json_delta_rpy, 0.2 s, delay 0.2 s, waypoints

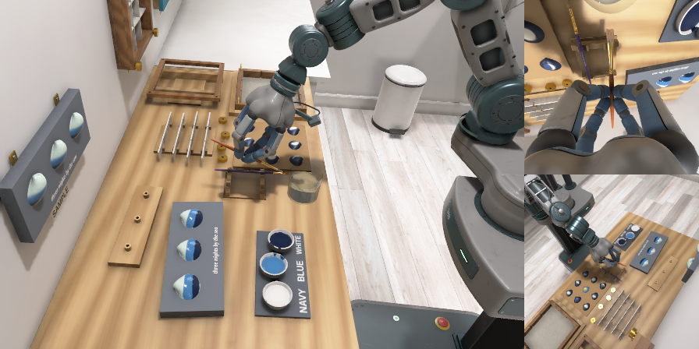R 610 -113 113, 40 21 -89, 59 69 42, 12, tips 0 -15 157, 15 0 157, 0 16 156, -14 0 157. Base. Camera 563 620 670, 1 -77 -64, -99 -7 8

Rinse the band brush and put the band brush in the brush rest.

{"arm": {"position": {"x": 2.8, "y": -0.3, "z": -27.1}, "rotation": {"roll": -6.6, "pitch": 14.0, "yaw": -7.9}, "grip": 0.01, "thumb": {"thumb_x": 1.0, "thumb_y": 6.3, "thumb_z": -2.6}, "index": {"index_x": -13.0, "index_y": -4.0, "index_z": -5.9}, "middle": {"middle_x": 3.0, "middle_y": -8.0, "middle_z": -4.0}, "ring": {"ring_x": 8.2, "ring_y": -4.0, "ring_z": -4.3}}}
